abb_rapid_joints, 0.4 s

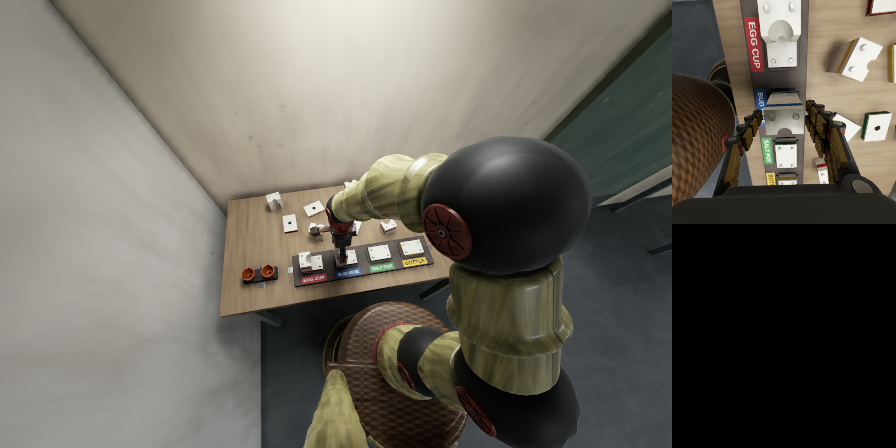R joints -30 -5 38 117 0 31 108, 364 196 957, 0 0 -100, 98 22 0, 71. Torso joints 249. Camera 41 197 1723, 49 2 -87, 5 -100 0
MoveAbsJ [-30.4,-5.1,37.6,116.5,-0.3,30.7,108.1], vmax, fine, tool0;
g_MoveTo 70.6;
Set_torso [248.8];

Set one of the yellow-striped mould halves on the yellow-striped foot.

MoveAbsJ [-30.4,-6.1,36.7,116.8,-0.3,32.3,108.1], vmax, fine, tool0;
